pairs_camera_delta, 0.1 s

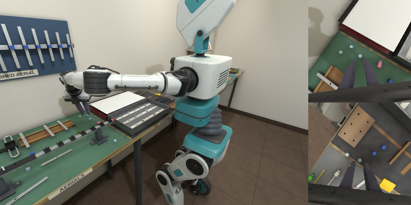R 154 -83 1222, -4 91 42, -99 -10 14, 26. L -414 60 867, -4 68 73, 100 3 2, 26. Base. Camera 1306, 3 -91 -42

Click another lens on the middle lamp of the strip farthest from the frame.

R: position x=+0 y=+8 z=+4 rotation rx=+0.1 ry=+0.1 rz=+0.0 | L: position x=+0 y=+0 z=+0 | base forward=+0 left=+0 turn_left=+0.0
